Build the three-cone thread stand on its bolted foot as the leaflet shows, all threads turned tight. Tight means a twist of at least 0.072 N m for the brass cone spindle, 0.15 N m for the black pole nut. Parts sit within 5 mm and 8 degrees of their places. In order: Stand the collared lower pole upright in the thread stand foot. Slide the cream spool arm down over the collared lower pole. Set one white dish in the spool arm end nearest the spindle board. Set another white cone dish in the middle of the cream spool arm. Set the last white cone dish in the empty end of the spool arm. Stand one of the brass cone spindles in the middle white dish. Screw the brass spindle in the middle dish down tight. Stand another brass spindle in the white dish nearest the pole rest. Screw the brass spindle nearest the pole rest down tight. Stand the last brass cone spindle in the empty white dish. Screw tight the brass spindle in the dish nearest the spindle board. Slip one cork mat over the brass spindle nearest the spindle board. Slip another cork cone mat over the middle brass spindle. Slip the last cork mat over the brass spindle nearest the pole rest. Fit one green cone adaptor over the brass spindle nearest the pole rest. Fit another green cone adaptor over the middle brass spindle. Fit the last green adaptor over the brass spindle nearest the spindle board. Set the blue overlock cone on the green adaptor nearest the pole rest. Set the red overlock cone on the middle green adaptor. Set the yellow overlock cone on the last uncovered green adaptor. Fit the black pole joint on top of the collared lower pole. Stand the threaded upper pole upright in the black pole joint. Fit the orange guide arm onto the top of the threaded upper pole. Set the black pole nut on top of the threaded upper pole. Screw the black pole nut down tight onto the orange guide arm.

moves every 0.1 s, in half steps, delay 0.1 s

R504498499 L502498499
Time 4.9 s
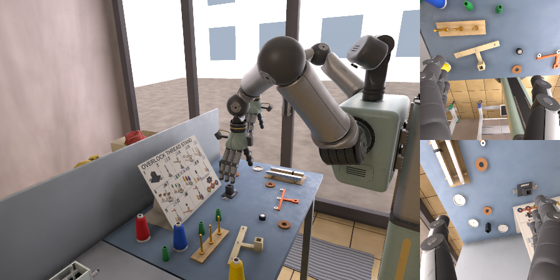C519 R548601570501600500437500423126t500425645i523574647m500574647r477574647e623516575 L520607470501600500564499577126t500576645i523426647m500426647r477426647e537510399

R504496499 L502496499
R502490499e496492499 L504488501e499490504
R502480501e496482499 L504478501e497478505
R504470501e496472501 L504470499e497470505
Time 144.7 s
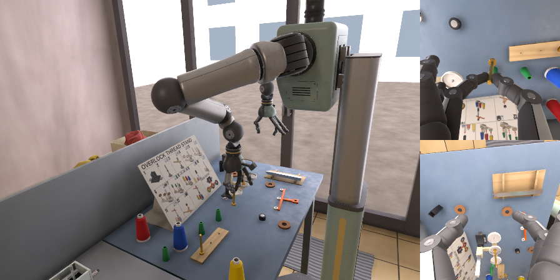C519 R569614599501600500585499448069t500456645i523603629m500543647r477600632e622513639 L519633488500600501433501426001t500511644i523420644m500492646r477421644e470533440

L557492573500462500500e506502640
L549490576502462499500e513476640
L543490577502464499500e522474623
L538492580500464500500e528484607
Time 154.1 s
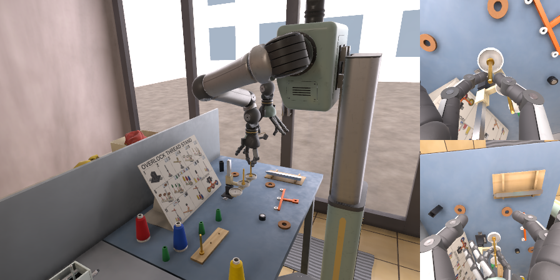C519 R569614599501600499585499448069t500456645i523603629m500543647r477600632e622513639 L543637553498600501540502408009t500515645i523398629m500488647r477398629e492538508

L502498496t500495500m500506500
Lt500499499m500501499
Lt500495498i500502502m500508496r500502502
L501498497500506500500t500491495i500505504m500516492r500506505
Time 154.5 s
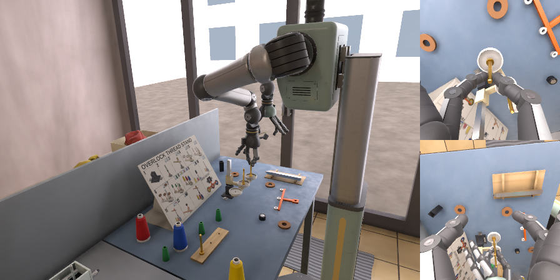C519 R569614599501600499585499448069t500456645i523603629m500543647r477600632e622513639 L543637553498600500540501408005t500513645i523398629m500489647r477398629e493538508

L501498497500544500500t500487494i500506505m500520490r500506505e501482509
L502498499500584500500i500506505r500506505
L502498499498602501500i500506505r500506505
L502498499498604501500i500507505r500507505e504462518
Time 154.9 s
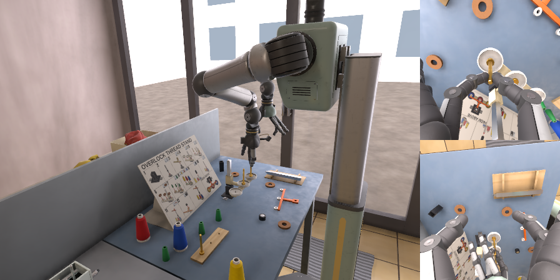C519 R569614599501600499585499448069t500456645i523603629m500543647r477600632e622513639 L543637553498600501499501400002t500512645i523404634m500491646r477404634e493535510

L502498499498606501500i500507504r500507505
L503496498498606501500i500507504r500507504
L502496496498606501500i500507504r500507504e505478511
L502498496497606499500i500507504r500506503e505486509
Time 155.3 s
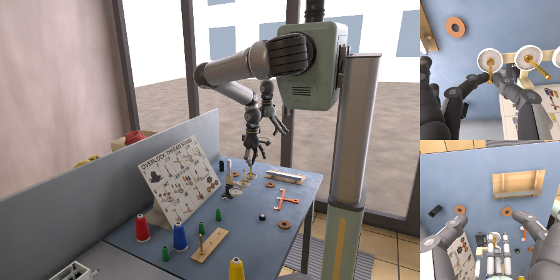C519 R569614599501600499585499448069t500456645i523603629m500543647r477600632e622513639 L543637553498600501428499430002t500512645i523412639m500492646r477412640e494527514

L503498498498606501500i500507504r500506503e502494503
L502496499498606501500i500506503r500506503e501496502
L502496496498606501500i500505503r500505502e499504498
L502498499498606501500e500500500
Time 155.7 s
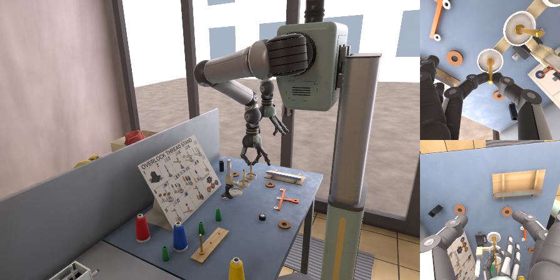C519 R569614599501600499585499448069t500456645i523603629m500543647r477600632e622513639 L543637553498600501400498503002t500512645i523420644m500492646r477419644e495525515

L502498499498606501500e500500500
L502496499498606501500e501496502
L502498496498606501500e500500500
L502498496498606501500e499504498
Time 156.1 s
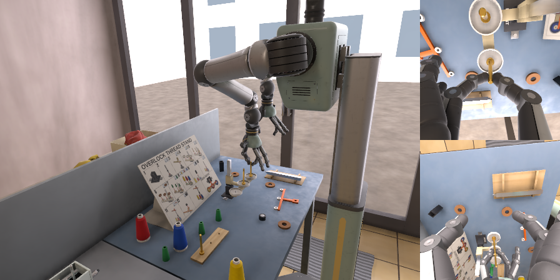C519 R569614599501600499585499448069t500456645i523603629m500543647r477600632e622513639 L543637553498600501432498573002t500512645i523422645m500492646r477422645e494525514

L501496497498606501500e500500500
L502498499498598501500e498506497
L502498499498560501500
L503498498500522500500e498506497
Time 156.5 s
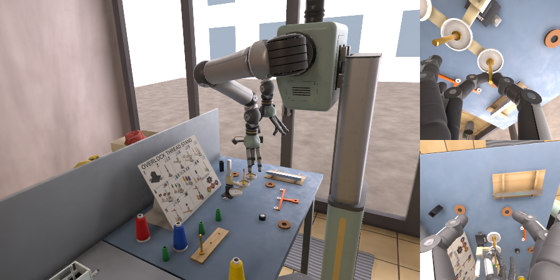C519 R569614599501600499585499448069t500456645i523603629m500543647r477600632e622513639 L543637553499600500499500600002t500512645i523422645m500492646r477422645e494526514

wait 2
Lt500491496m500514494r500501500
Lt500497499m500505498r500501500
Lt500501500m500499500r500499500
L503496498501492502500r500499500
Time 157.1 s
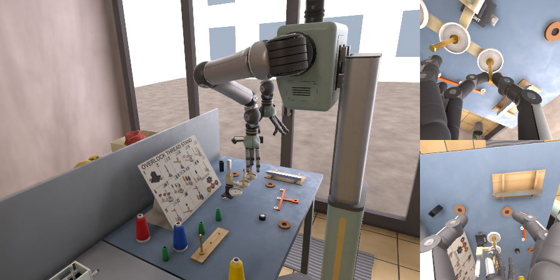C519 R569614599501600499585499448069t500456645i523603629m500543647r477600632e622513639 L543637553499600500504500600003t500512645i523422645m500491647r477423645e494526514

L502498496501454502500t500501500
L500498496502416499500t500501500m500500499
L500500496502398499500t500503500m500498500
L500500496502394499500t500506500i500492496m500494500r500492496
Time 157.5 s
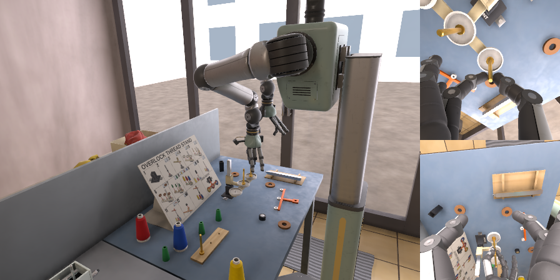C519 R569614599501600499585499448069t500456645i523603629m500543647r477600632e622513639 L543637553498600501471499596006t500513645i523422645m500489647r477421645e493530512

L501500497502392499500i500486492r500486492e499528487
L499498498503394501500i500486492r500486492e501506497
L501498497503394501500t500501500i500487491r500487491e501500502
L502498499503394501500i500488491r500490493e502500503
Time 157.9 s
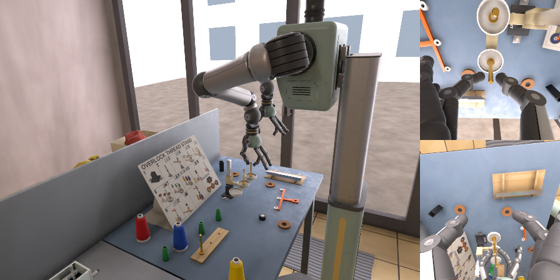C519 R569614599501600499585499448069t500456645i523603629m500543647r477600632e622512639 L543637553498600500411498546016t500518645i523411639m500484647r477410639e493535510

L501498497502394499500r500492494e500502500
L499498498503396498500i500494495r500494495e500498500
L501500497504394500500e500500500
L501498497503394501500e502498503
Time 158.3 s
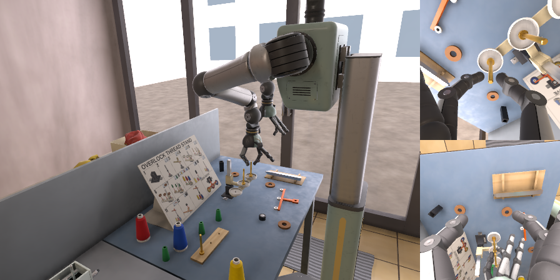C519 R569614599501600499585499448069t500456645i523603629m500543647r477600632e622513639 L543637553498600501405499469017t500519645i523399631m500484647r477400631e493535509

L501498497502394499500i500499499e502506499
L499498498502394499500e500500500
L501500497502394499500e500502500
L501498497504394500500e501498502
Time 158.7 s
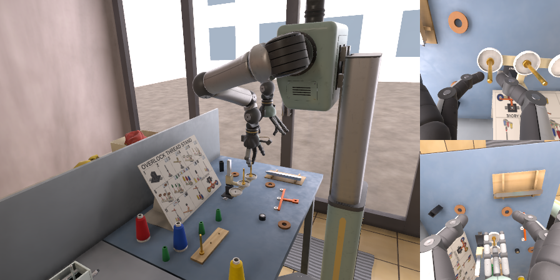C519 R569614599501600499585499448069t500456645i523603629m500543647r477600632e622513639 L543637553498600500455500411017t500519645i523398629m500483647r477398629e493535510

L501498497504394500500
L501498497502402499500e501522490
L500500496500438500500
hold
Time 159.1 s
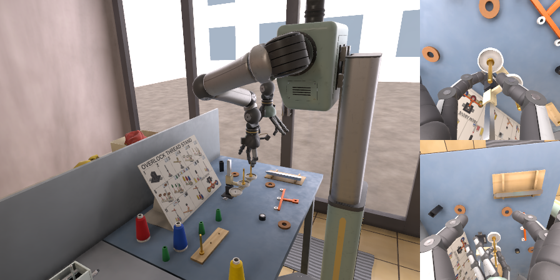C519 R569614599501600499585499448069t500456645i523603629m500543647r477600632e622513639 L543637553498600501531501405017t500519645i523398629m500483647r477398629e493538508

hold
hold
L501500497t500496500m500504500
L501502497500500500500t500495500m500505500
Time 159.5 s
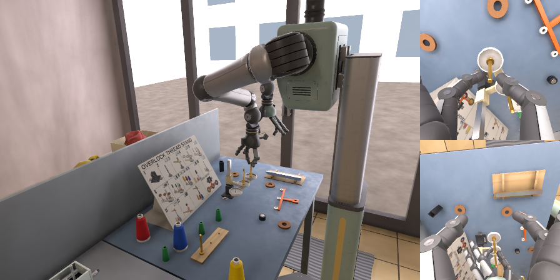C519 R569614599501600499585499448069t500456645i523603629m500543647r477600632e622513639 L543637553498600500540501408017t500519645i523398629m500484647r477398629e493539508

Lt500495500m500505500
Lt500495500m500505500
Lt500495500m500505500
Lt500495500m500505500
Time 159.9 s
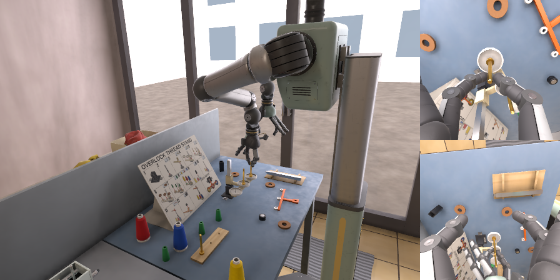C519 R569614599501600499585499448069t500456645i523603629m500543647r477600632e622513639 L543637553498600500540501408006t500513645i523398629m500489647r477398629e493539508

Lt500498499m500504498
L501498497500506500500t500494497i500503503m500511495r500503503
L501498497500544500500t500489494i500506505m500518491r500505505
L503498498498584501500t500487494m500519490r500506505e502472515
L503498498498604501500i500506505m500519490r500506505
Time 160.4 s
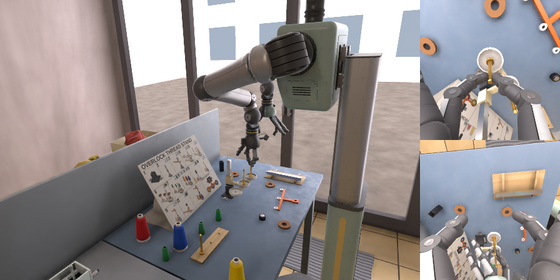C519 R569614599501600499585499448069t500456645i523603629m500543647r477600632e622513639 L543637553498600500527501404003t500511645i523400631m500491647r477399631e493538508

L503498498497604499500i500506505r500506505
L503498498497606499500i500507505m500519491r500507505e504464518
L503498498498606501500i500507505r500507505
L503498498498606501500
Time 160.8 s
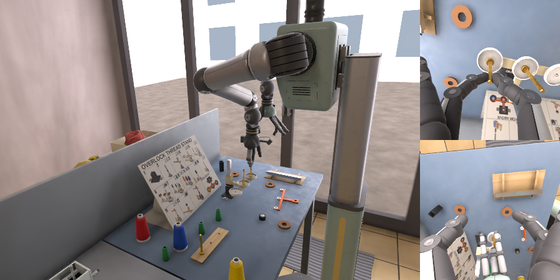C519 R569614599501600499585499448069t500456645i523603629m500543647r477600632e622513639 L543637553498600500451499413002t500511645i523407637m500491646r477407637e494530512

L503498498497606499500i500504503r500505503e505486509
L503498498497604499500e499502498
L502498496498606501500i500501500m500518491e504502502
L502498496498606501500i500499499r500503502e505500504
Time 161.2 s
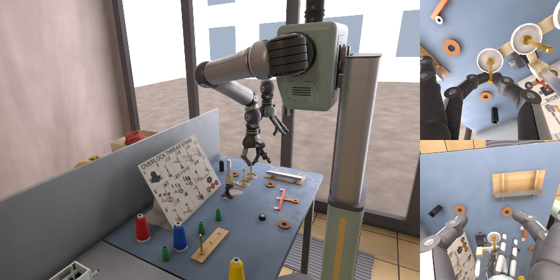C519 R569614599501600499585499448069t500456645i523603629m500543647r477600632e622513639 L543637553498600500404498474002t500512645i523412641m500492646r477413641e495527514

L502498496497606502500e501498502
L501498497497604502500e499506498
L501498497497604499500e500502500
L501498497497606499500r500499499e499500498
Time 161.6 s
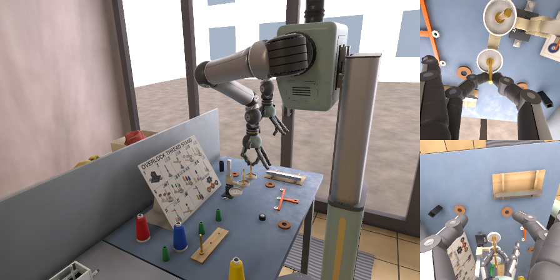C519 R569614599501600499585499448069t500456645i523603629m500543647r477600632e622513639 L543637553497600500414498551002t500511645i523416643m500492646r477416643e495527515

L501498497498606501500e501496502
L501498497498606501500e501498502
L501498497498598501500t500487494r500502501e500500500
L501498497498562501500
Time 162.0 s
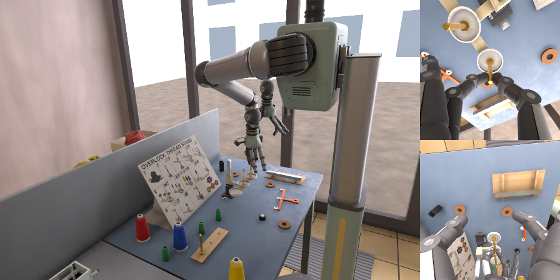C519 R569614599501600499585499448069t500456645i523603629m500543647r477600632e622513639 L543637553498600500476499597002t500511645i523416643m500492646r477415642e495526515

hold
hold
hold
Lt500493497i500498499m500509496
L501498497500502500500t500500501i500499500m500501500
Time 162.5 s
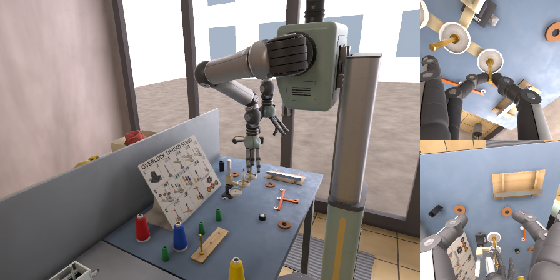C519 R569614599501600499585499448069t500456645i523603629m500543647r477600632e622513639 L543637553498600500503500600002t500511645i523416643m500491646r477417643e495526515

Lt500501500m500499500
L501498497502492499500
L501498497502454499500t500501499i500501500m500500499
L501500497503416501500t500501499i500499500m500499499r500498499
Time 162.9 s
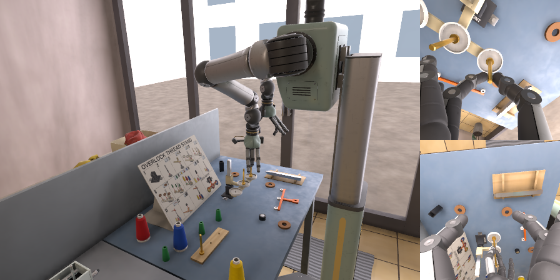C519 R569614599501600499585499448069t500456645i523603629m500543647r477600632e622513639 L543637553498600500501500600006t500513645i523415643m500489647r477417643e495526515

L501500497503398501500t500505500i500497498m500495500r500495497
L500500496503394501500t500506500i500489493m500493500r500489493
L500500496503394501500i500489492m500495500r500486490
L501498497503394501500t500502500i500487490m500498500r500488492e500510496
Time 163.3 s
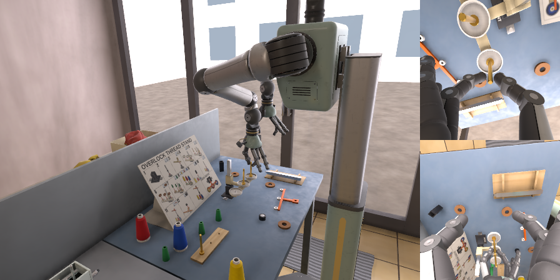C519 R569614599501600499585499448069t500456645i523603629m500543647r477600632e622513639 L543637553498600500436498577013t500516645i523412641m500485646r477413641e493533511

L501498497503396501500i500492493r500490492
L502498499504396500500i500492493e501498502
L501500497503394498500i500493494e500500500
L502498499503394498500i500493494r500498498e501498502
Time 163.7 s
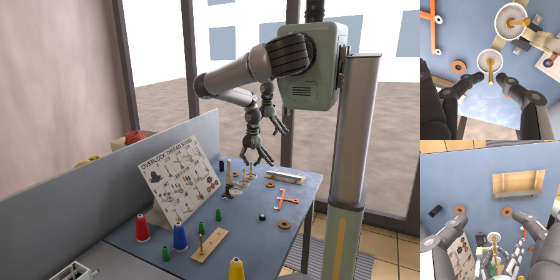C519 R569614599501600499585499448069t500456645i523603629m500543647r477600632e622513639 L543637553497600500400497508017t500519645i523403634m500483646r477400631e493536510

L501498497503396501500i500496496e502506499
L501498497503396501500i500498498e502496503
L501500497502394499500e500502500
L499498498504394500500e500500500
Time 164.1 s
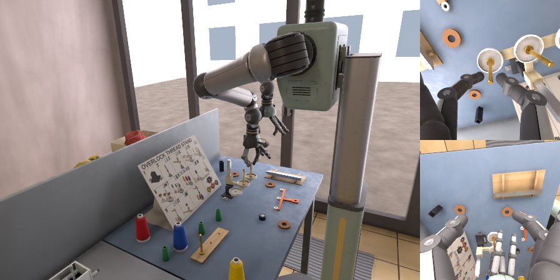C519 R569614599501600499585499448069t500456645i523603629m500543647r477600632e622513639 L543637553498600500424498435017t500519645i523398630m500483646r477398629e493536510

L501498497504396500500e499502498
L501498497504394500500e501496502
L500500496502394499500e501506497
L501498497502402499500
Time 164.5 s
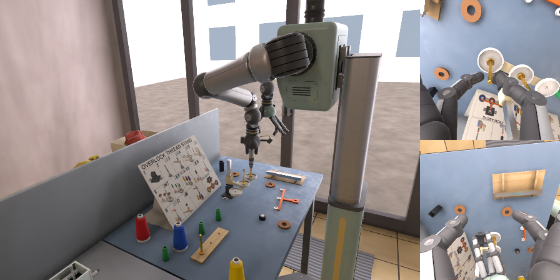C519 R569614599501600499585499448069t500456645i523603629m500543647r477600632e622513639 L543637553498600501494500400017t500519645i523397629m500483646r477398629e493536510

L501500497502438499500
hold
hold
L501498497501500502500
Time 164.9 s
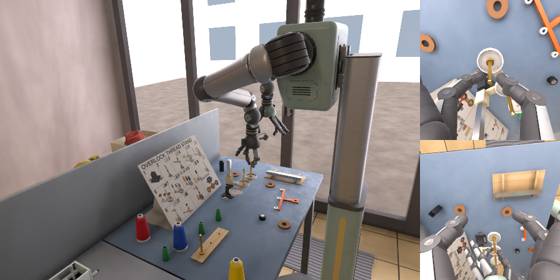C519 R569614599501600499585499448069t500456645i523603629m500543647r477600632e622512639 L543637553498600500540501408017t500519645i523397629m500483646r477398629e493539508

hold
hold
L501496497t500498500m500501500
Lt500495500m500505500
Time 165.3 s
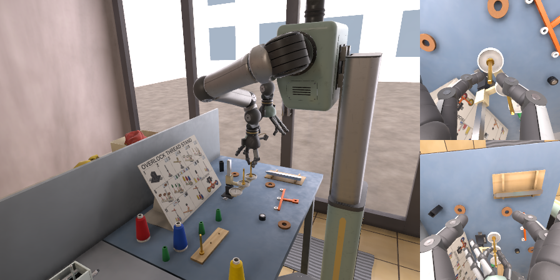C519 R569614599501600499585499448069t500456645i523603629m500543647r477600632e622512639 L543637553498600501540501408017t500519645i523397629m500483646r477398629e493539508

L501496497498500501500t500495500
Lt500495500m500505500
Lt500495500m500505500
Lt500495500m500505500
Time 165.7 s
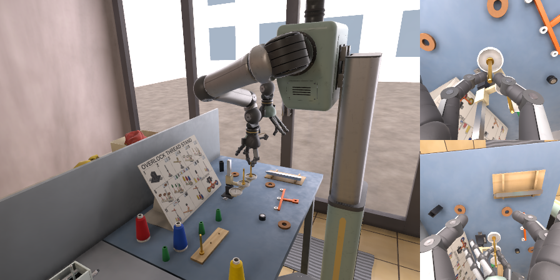C519 R569614599501600499585499448069t500456645i523603629m500543647r477600632e622512639 L543637553497600500540501408008t500514645i523397629m500488646r477398629e494539509

Lt500497500m500502500
L501500497500506500500t500496498i500501501m500507497r500501501
L501500497500544500500t500491496i500506505m500514493r500504504e502484511
L502498499498584501500t500488494m500519490r500506505
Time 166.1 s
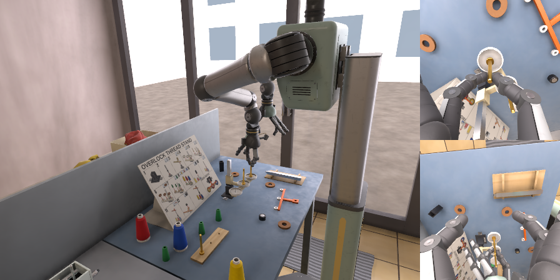C519 R569614599501600500585499448069t500456645i523603629m500543647r477600632e622512639 L543637553497600500534501406004t500512645i523398629m500490647r477398629e494539509

L502498499497602499500i500506505r500506505
L503498498497606499500t500487494i500506505m500519491r500506505e503464517
L503498498497606499500i500506505r500506505
L502498499497606499500i500507505r500507505
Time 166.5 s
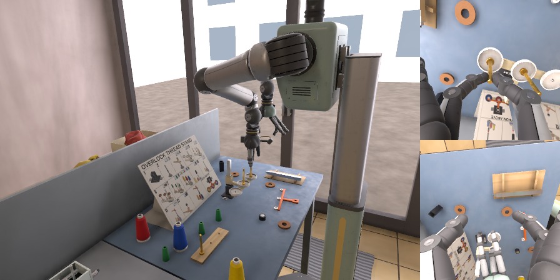C519 R569614599501600499585499448069t500456645i523603629m500543647r477600632e622513639 L543637553497600500460499408002t500511645i523405636m500491646r477404635e494532512

L503496498497604499500e505478511
L503498498497606499500e505486509
L503498498496606500500i500504502m500518491r500504502e502496503
L502498496497604502500i500504502r500505503e501498502
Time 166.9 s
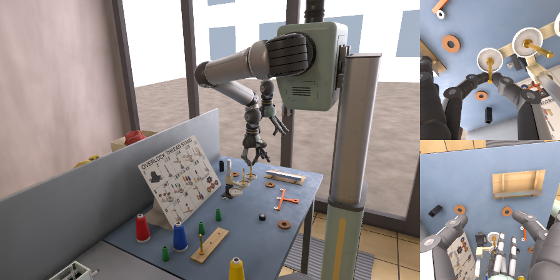C519 R569614599501600499585499448069t500456645i523603629m500543647r477600632e622513639 L543637553497600500406498465002t500511645i523411640m500491646r477411640e495527515

L502498496498604501500i500504502r500505503e499504498
L502498496497606499500i500505502r500505503e499502498
L502498496496606500500e499502498
L501498497496606500500i500505502r500502501e501496502
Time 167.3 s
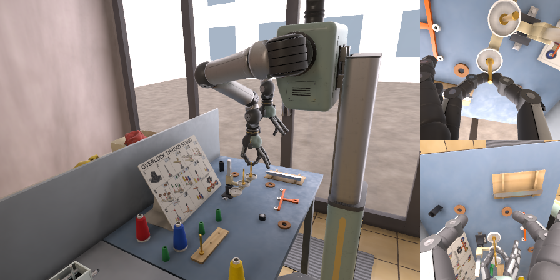C519 R569614599501600499585499448069t500456645i523603629m500543647r477600632e622513639 L543637553497600500409498541002t500511645i523417643m500491646r477417643e495527515

L501498497497606499500i500504502e501498502
L501498497498606501500e499502498
L501498497498604501500e500500500
L501498497497598499500e502494503
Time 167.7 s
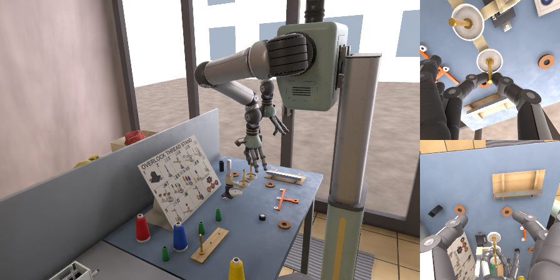C519 R569614599501600499585499448069t500456645i523603629m500543647r477600632e622513639 L543637553497600500466499594002t500511645i523422645m500491646r477418644e495527515

L501498497498562501500
hold
L501498497500504500500
hold
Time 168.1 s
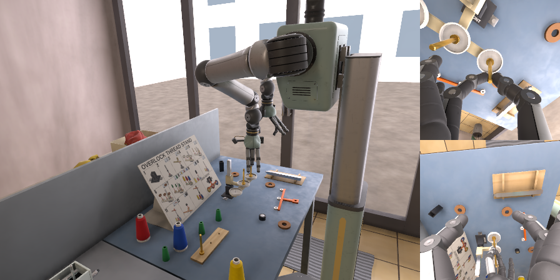C519 R569614599501600499585499448069t500456645i523603629m500543647r477600632e622513639 L543637553497600500503500600002t500511645i523422645m500491646r477418644e495525515

hold
Lt500490496m500514494r500501500
Lt500497499m500505498r500501500
Lt500501500m500499500r500499500
L501498497500492500500r500499500
L501500497503456501500t500501500
